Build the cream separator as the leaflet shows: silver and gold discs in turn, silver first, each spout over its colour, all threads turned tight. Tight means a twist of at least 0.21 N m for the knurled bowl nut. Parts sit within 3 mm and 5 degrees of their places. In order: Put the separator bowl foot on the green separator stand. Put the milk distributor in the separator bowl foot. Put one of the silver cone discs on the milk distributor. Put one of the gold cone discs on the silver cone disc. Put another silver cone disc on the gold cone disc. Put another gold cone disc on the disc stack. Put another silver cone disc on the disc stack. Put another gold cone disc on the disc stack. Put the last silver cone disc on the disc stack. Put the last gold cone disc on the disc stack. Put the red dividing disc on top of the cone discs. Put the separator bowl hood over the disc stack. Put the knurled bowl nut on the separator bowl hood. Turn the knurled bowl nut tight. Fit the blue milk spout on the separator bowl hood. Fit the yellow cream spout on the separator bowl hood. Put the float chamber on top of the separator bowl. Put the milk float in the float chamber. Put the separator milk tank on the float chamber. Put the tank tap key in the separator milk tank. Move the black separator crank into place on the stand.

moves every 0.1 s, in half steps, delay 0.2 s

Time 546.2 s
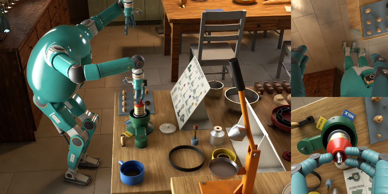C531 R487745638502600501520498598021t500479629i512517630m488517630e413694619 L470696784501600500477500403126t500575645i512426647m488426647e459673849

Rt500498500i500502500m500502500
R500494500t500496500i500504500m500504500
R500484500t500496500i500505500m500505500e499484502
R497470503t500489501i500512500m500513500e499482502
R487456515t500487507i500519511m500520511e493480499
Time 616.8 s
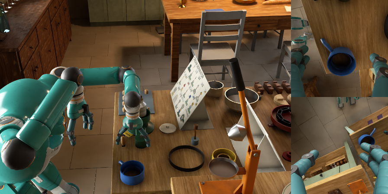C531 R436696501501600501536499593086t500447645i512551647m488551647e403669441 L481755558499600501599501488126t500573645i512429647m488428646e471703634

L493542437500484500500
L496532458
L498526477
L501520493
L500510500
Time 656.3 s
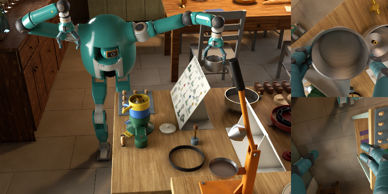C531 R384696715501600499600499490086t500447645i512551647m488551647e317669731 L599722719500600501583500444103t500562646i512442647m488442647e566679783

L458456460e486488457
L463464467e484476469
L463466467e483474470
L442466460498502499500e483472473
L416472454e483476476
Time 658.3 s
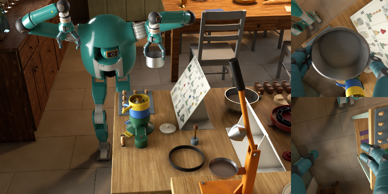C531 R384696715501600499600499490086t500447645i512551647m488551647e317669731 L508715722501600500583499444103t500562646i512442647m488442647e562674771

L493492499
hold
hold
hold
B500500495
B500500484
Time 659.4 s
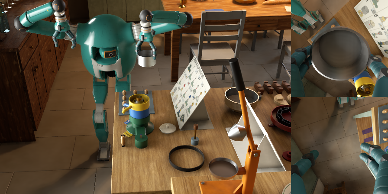C531 R375696720501600499598499480086t500447645i512551647m488551647e312669740 L496712715500600500577500436103t500562646i512442647m488442647e557672756

B500502426
B500502426
B500502429
B501501436
B501501446
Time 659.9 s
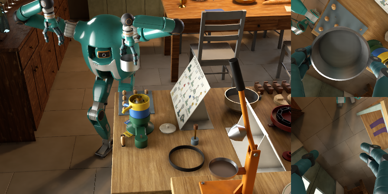C531 R355696737501600499589499455086t500447645i512551647m488551647e299669772 L470712700500600500557500418103t500562646i512442647m488442647e540672724

B500501457
B500501470
B500500484
hold
hold
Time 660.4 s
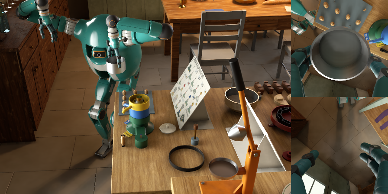C531 R345696750501600499581499441086t500447645i512551647m488551647e296669797 L452712695500600500543500410103t500562646i512442647m488442647e523672705

hold
hold
hold
L501498498
L507498488500498500500
L516496474500494500500
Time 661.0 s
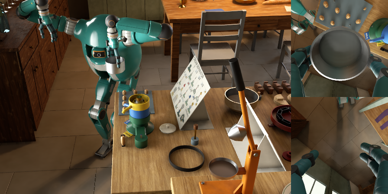C531 R344696750501600499580499441086t500447645i512551647m488551647e295669798 L451712694500600500543500410103t500562646i512442647m488442647e522672704

L530492455500486500500i500517501
L541490438500476500500
L552492421500462500500
L559498409500452500500
L562506403500444500500
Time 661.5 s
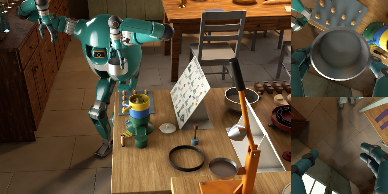C531 R344696750501600499580499441086t500447645i512551647m488551647e295669798 L457711685500600500552500415103t500562646i512442647m488442647e525674706

L560512402500440500500
L559518401498440499500
L556520401497444500500
L555522405497450500500
L550522411497460500500
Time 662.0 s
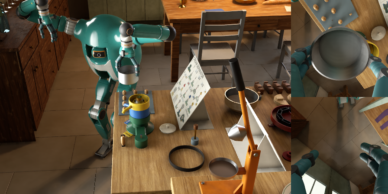C531 R344696750501600499580499441086t500447645i512551647m488551647e295669798 L474713660499600501587501450103t500562646i512442647m488442647e527676706

L539520428498474499500e478502479
L530518445498486499500e481498485
L517514467
L506512487
hold
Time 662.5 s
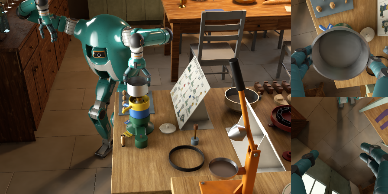C531 R344696750501600499580499441086t500447645i512551647m488551647e295669798 L486719639499600501598501480103t500562646i512442647m488442647e522678702

L498500499
hold
hold
hold
L500504500
L500508500
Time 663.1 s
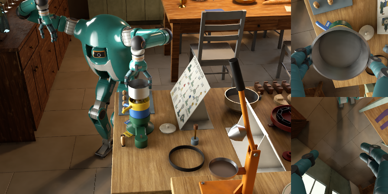C531 R344696750501600499580499441086t500447645i512551647m488551647e295669798 L487720637499600500598501480103t500562646i512442647m488442647e522678701

L500510500
L499508502
L499510502
L502510501502500501500
L502510501
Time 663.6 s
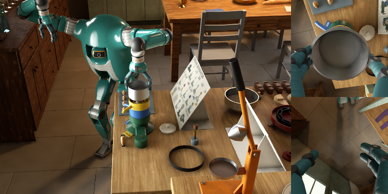C531 R344696750501600499580499441086t500447645i512551647m488551647e295669798 L487723637499600500598501480103t500562646i512442647m488442647e522678701

L500508500
L500508500
L500510500
L500510500
L500510500
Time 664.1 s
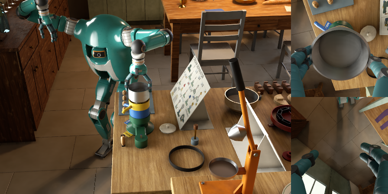C531 R344696750501600499580499441086t500447645i512551647m488551647e295669798 L487726637499600501598501480103t500562646i512442647m488442647e523679701

L500508500
L500508500
L500508500
L500508500
hold
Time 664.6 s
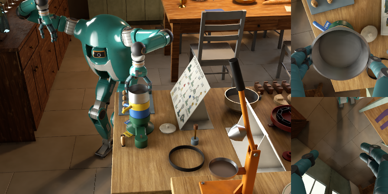C531 R344696750501600499580499441086t500447645i512551647m488551647e295669798 L487728637499600501598501480103t500562646i512442647m488442647e523680701

L500498500
hold
hold
hold
hold
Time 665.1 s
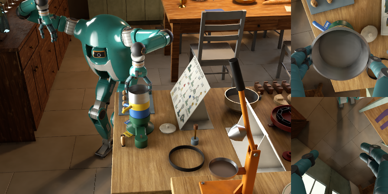C531 R344696750501600499580499441086t500447645i512551647m488551647e295669798 L487729637499600500598501480103t500562646i512442647m488442647e523680701

hold
L503498500
hold
L503500500
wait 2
Lt500484502i500513501m500514501
L500498500t500495501i500504501m500505501
Lt500501500i500499500m500499500
L500494500t500502500i500498500m500498500
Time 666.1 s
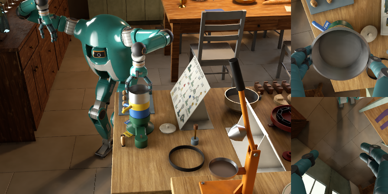C531 R344696750501600499580499441086t500447645i512551647m488551647e295669798 L487728637499600500598501480103t500562646i512441647m488442647e523680702

L500482500t500503500i500497500m500497500
L500470500t500504500i500496500m500496500
L504462501t500508500i500490500m500490500
L511460499
L528468497
L545480496
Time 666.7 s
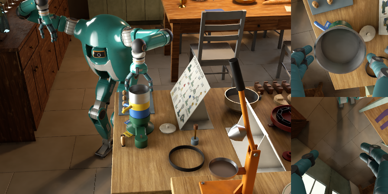C531 R344696750501600499580499441086t500447645i512551647m488551647e295669798 L488723637499600500598501480116t500568646i512435647m488435647e523679701

L544492494
L531500497
L514502499
L506502499
hold
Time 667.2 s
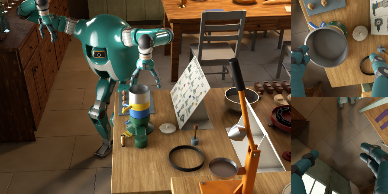C531 R345696750501600499580499441086t500447645i512551647m488551647e295669798 L497718637498600501598502480126t500573646i512429647m488429647e524678703

L500500500
L501500498t500497500i500504500m500503500
L514496499t500489500i500511500m500511500
L533494498497500500500t500490499i500511499
L554492498496502502500t500491499i500510499m500510499
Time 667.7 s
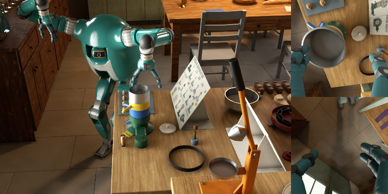C531 R344696750501600499580499441086t500447645i512551647m488551647e295669798 L498718636499600501598501480122t500571646i512431647m488431647e524678703

L569494498496502502500t500493499i500511499m500510499
L575502497495504503500t500494500i500512500m500511500
L575512497493504502500t500494500i500513500m500512500
L568530496493504502500t500493500i500513500m500512500
L553548495493504502500t500492500i500513500m500512500
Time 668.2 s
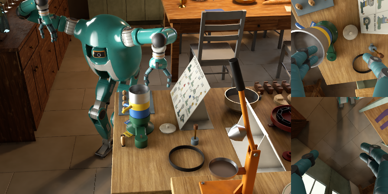C531 R344696750501600499580499441086t500447645i512551647m488551647e295669798 L514718636497600497597502478091t500557646i512449646m488448647e529679707

L538562495493504502500t500492500i500512500m500512500
L527570496492504504500t500491500i500512500m500512500
L517574496492506504500t500491500i500512500m500512500
L510574498492504504500t500491500i500512500m500512500
L504576498492504504500t500490500i500506500m500511500
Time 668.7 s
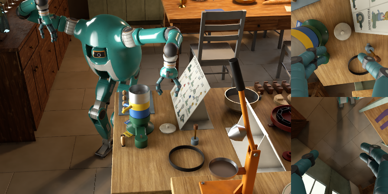C531 R344696750501600499580499441086t500447645i512551647m488551647e295669798 L525732634494599490596503474062t500546646i512467646m488466647e535680713

L504576498492504504500t500488500i500505500m500505500
L504576498492504504500t500488500i500503500m500504500
L503576500493504502500t500488500
L500578500493504502500t500497499i500503500m500504499
L500576500495504503500t500492497i500508498m500508498
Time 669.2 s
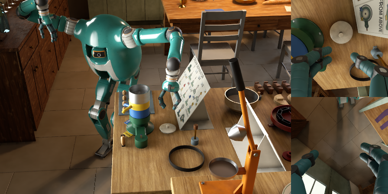C531 R344696750501600499580499441086t500447645i512551647m488551647e295669798 L527753634491598484595504469036t500530646i512477646m488477647e537682716

L500576500496502502500t500497499i500501500m500502500
L501572498497502500500t500490498i500504499m500505499
L500556500t500500501i500496501m500496501
L500538500i500497501
L500518500t500503502
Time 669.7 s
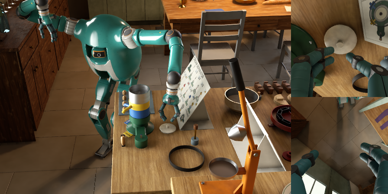C531 R344696750501600499580499441086t500447645i512551647m488551647e295669798 L527773633489597481594504466021t500520644i512482646m488482646e536685713

hold
hold
hold
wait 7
L502512501t500494500i500505500m500505500
L502526501
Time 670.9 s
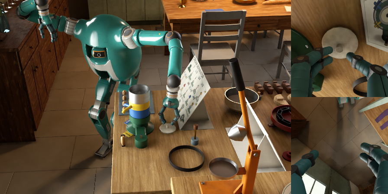C531 R344696750501600499580499441086t500447645i512551647m488551647e295669798 L527776633489597480594504466027t500523646i512479647m488479646e535686712

L502530501t500494500i500505500
L502526501t500494500i500505500m500505500
L502514501t500494500i500505500m500505500
Lt500494500i500505500m500505500
Lt500500499i500505500m500505500
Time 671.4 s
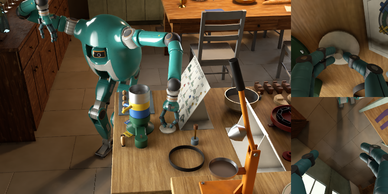C531 R344696750501600499580499441086t500447645i512551647m488551647e295669798 L527781634489597480594504466014t500515646i512484646m488484647e534688710

L500506500500500500500t500500499i500502500m500500499
Lt500495498i500502499m500503499
Lt500490497i500503499m500504498
Lt500488496i500505498m500506498
L500502500i500506498m500507498
L500490500
L500470500
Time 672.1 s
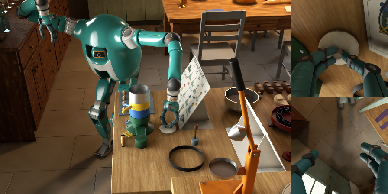C531 R344696750501600499580499441086t500447645i512551647m488551647e295669798 L527781634488597480594505467009t500512646i512486646m488487647e534688710

L498438499500504500500t500493497
L497412497500510500500t500494498i500505499m500505498
L497394497500514500500
L495384496500518500500
L491380495500520500500t500493497i500505498
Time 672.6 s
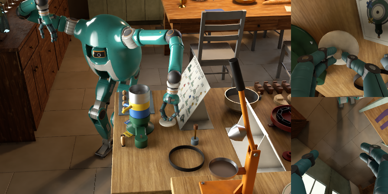C531 R344696750501600499580499441086t500447645i512551647m488551647e295669798 L527767633488597481593504462008t500512646i512486646m488487647e536685713

L487380497500522500500t500492497m500506498
L483382499500524500500t500491496i500506497
L477384499500526500500m500507497
L464388499500526500500
L453394503500524500500
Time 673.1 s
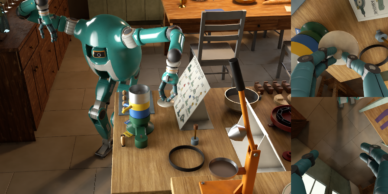C531 R344696750501600499580499441086t500447645i512551647m488551647e295669798 L523735633484597483583504445008t500512646i512487646m488487647e537680717

L435412506500522500500
L421434510500520500500
L406466513501518498500
L396492516500516500500
L408512515502510501500t500493497i500505498m500506498
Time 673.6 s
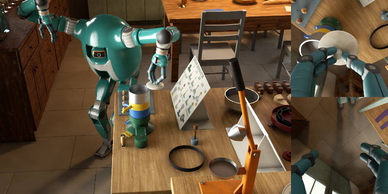C531 R344696750500600499580499441086t500447645i512551647m488551647e295669798 L507712635481597486570504429008t500512645i512486646m488487646e533679712

L430524512502506501500t500494498i500504499m500505498
L460524508
L482520503
L494510501i500505499
hold
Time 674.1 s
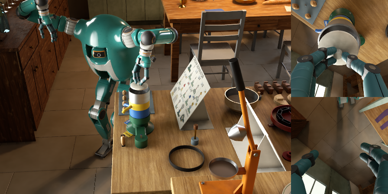C531 R344696750501600499580499441086t500447645i512551647m488551647e295669798 L489715637481597488565504424009t500512646i512486646m488487646e530680708

hold
L503508500503500500500
L506518499506500499500
L503534500
L500544500
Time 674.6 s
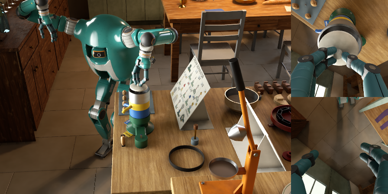C531 R344696750501600499580499441086t500447645i512551647m488551647e295669798 L488717637481598490565505424008t500512646i512486647m488487646e530680708

L500542500
L502532501
L500522500
L500514500
L500508500
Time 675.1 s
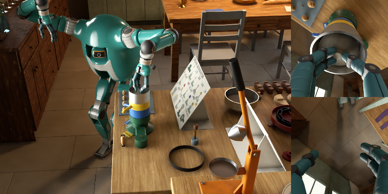C531 R344696750501600499580499441086t500447645i512551647m488551647e295669798 L489727638481598491565506424008t500512646i512486647m488487646e531681709

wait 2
Lt500495498i500504499m500504499
L500498500t500498500i500501500m500501500
Lt500501500i500499500m500499500
L500496500t500502500i500498500m500498500
L500484500t500504500i500497500m500497500
L497470500t500504500i500496500m500496500
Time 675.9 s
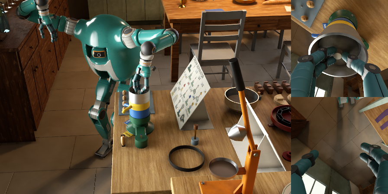C531 R344696750501600499580499441086t500447645i512551647m488551647e295669798 L489728638481598491565506424011t500513646i512485647m488486647e532681709

L484462513t500513500i500488500m500488500
L467458527500500497500t500517500i500485500m500485500
L443454547502500494500t500514499
L425452563504500493500
L412454572505500491500
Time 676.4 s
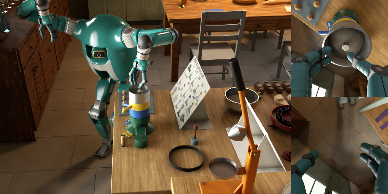C531 R344696750501600499580499441086t500447645i512551647m488551647e295669798 L484719641482598491565505424037t500528646i512473647m488473647e531681709

L409458575505500491500
L409462575505500491500
L409464575506502489500e451486462
L408466577506502489500e438484456
L408466577506500489500e429486454
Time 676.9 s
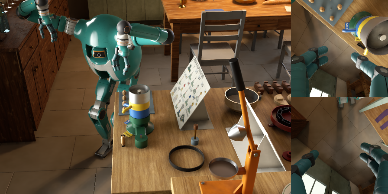C531 R344696750500600499580499441086t500447645i512551647m488551647e295669798 L461708661490599494566502425047t500533645i512469647m488469647e525679703

L409468578506500489500e425474462
L414468576505500491500e427452479
L420472572e433454487
L431478562503500497500e443458494
L452484543e457466498
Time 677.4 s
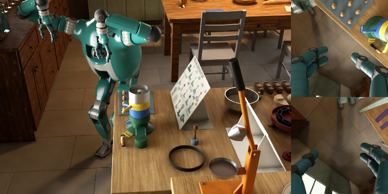C531 R344696750501600499580499441086t500447645i512551647m488551647e295669798 L437699681499600498565499424047t500533645i512468647m488469647e506672693

L470492527
L485496511
hold
hold
hold
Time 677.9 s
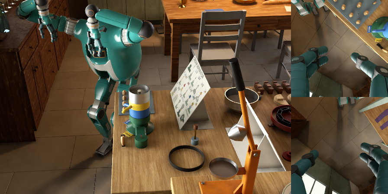C531 R344696750501600499580499441086t500447645i512551647m488551647e295669798 L427696690500600499565499424047t500533645i512468647m488469647e496665692

B499502501
B495507503
B490513506
B485520509
B480526512
B477531514
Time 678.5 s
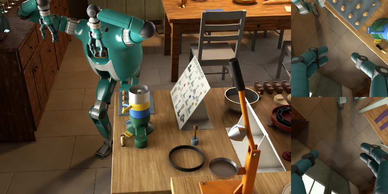C531 R348696749501600499581499441086t500447645i512551647m488551647e299669797 L431696690500600499566499425047t500533645i512468647m488469647e500665693

B475533515
B474534516
B475532515
B477530514
B481525512
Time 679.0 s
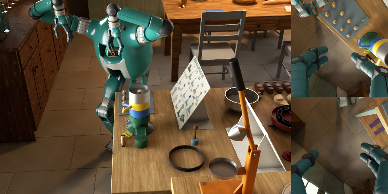C531 R371696749501600499584499446086t500447645i512551647m488551647e319669794 L457696694500600499570499428047t500533645i512468647m488469647e526665701

B485520510
B490514507
B495507503
hold
hold
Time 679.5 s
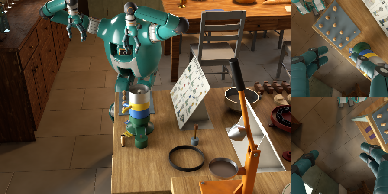C531 R390695750500600499586499449086t500447645i512551647m488551647e335669793 L478696698500600499572499431047t500533645i512468647m488469647e546665708

hold
hold
hold
hold
hold
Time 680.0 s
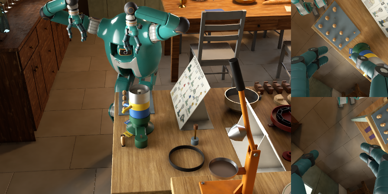C531 R389696750501600499586499449086t500447645i512551647m488551647e336669793 L478696698500600499573499431047t500533645i512468647m488469647e546665708

hold
B499505504
B497512510
B494519515
B492525520
B491530524
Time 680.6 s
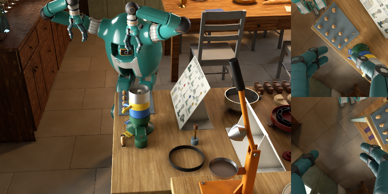C531 R392696749501600499587499450086t500447645i512551647m488551647e338669791 L481696698501600499573499432047t500533645i512468647m488469647e550665709

B490532526
B490533526
B490532526
B491530525
B492526521
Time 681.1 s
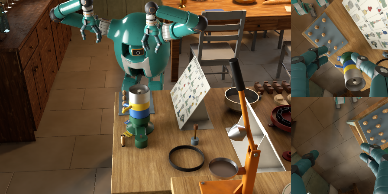C531 R412696742501600499590499457086t500447645i512551647m488551647e357669779 L505696699500600499578499438047t500533645i512468647m488469647e575665715

B494520516
B496513511
B498506505
hold
hold
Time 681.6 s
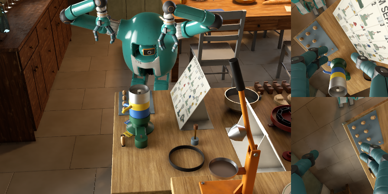C531 R434695737501600499594499465086t500447645i512551647m488551647e373669770 L530696702500600499583499445047t500533645i512468647m488469647e595665723

hold
hold
hold
hold
hold
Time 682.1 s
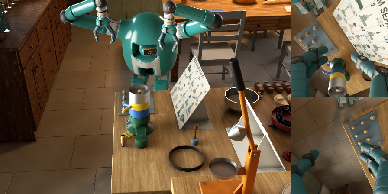C531 R434696737501600499594499465086t500447645i512551647m488551647e374669770 L530696702500600499583499445047t500533645i512468647m488469647e595665723

L515504497
L536510494500498500500
L565518487500494500500
L586522480500488500500
L604526474502484501500
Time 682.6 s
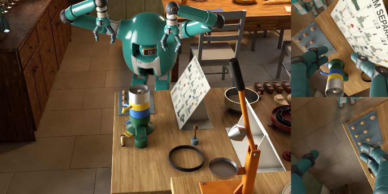C531 R434696737501600499594499465086t500447645i512551647m488551647e374669770 L535698701500600499584499445047t500533645i512468647m488469647e598666724

L611530469502480501500
L615534468500478500500
L615534468500476500500
L613538466500474500500
L612542468500472500500
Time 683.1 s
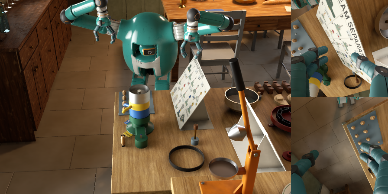C531 R434696737501600499594499465086t500447645i512551647m488551647e374669770 L564706693500600500592500461047t500533645i512468647m488469647e615673737

L611548472500470500500
L611552475500470500500
L606556478499472502500
L605564483499472502500
L602568486500472500500
